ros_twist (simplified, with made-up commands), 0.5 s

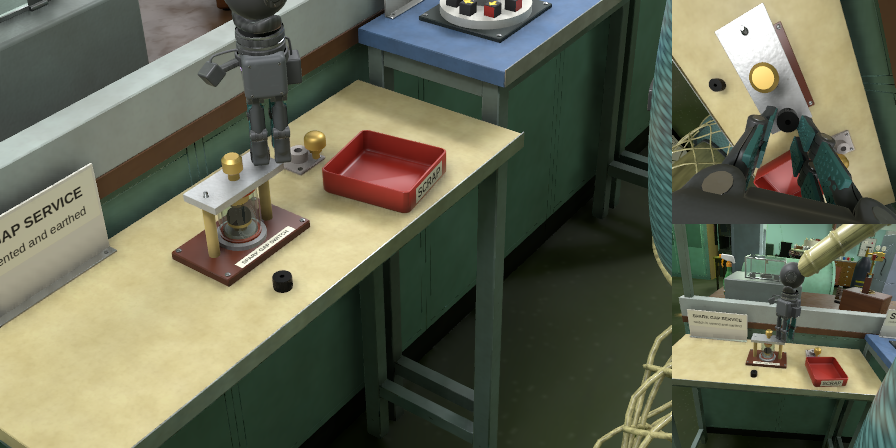R 694 47 134, 1 1 -100, 56 -83 0, 30. Base. Camera 11 1174 918, 38 -72 -58, -90 -43 -6

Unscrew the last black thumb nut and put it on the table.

twist: {linear: {x: 0.000, y: 0.029, z: -0.001}, angular: {x: 0.01, y: 0.01, z: -2.10}}
gripper: {position: 0.030}
cmd_vel: {linear: {x: 0.000, y: 0.000}, angular: {z: 0.000}}
